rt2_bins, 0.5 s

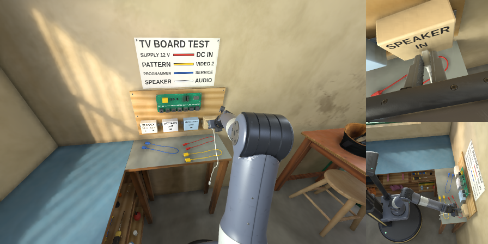R 670 -147 900, 72 -1 -69, -1 -100 0, 15. Base. Head -8 32. Camera 30 141 1358, 84 -12 -53, -14 -99 0

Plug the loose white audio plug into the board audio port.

0 126 128 130 128 128 128 200 128 128 128 128 128
